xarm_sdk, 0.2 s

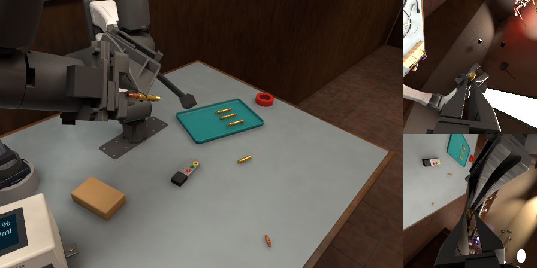R 287 114 306, 21 88 -42, -37 47 81, 19. L 286 143 296, 59 -79 15, 33 41 85, 9. Camera 584 -111 527, -46 64 -62, 79 62 5
right.set_servo_cartesian([286.9, 114.1, 305.8, 117.3, 25.0, 178.8])
right.set_gripper_position(211)
left.set_servo_cartesian([286.1, 143.4, 295.7, 80.0, 30.4, 31.7])
left.set_gripper_position(100)

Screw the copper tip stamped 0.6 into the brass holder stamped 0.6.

right.set_servo_cartesian([287.6, 114.0, 302.3, 123.4, 45.9, 194.1])
left.set_gripper_position(47)
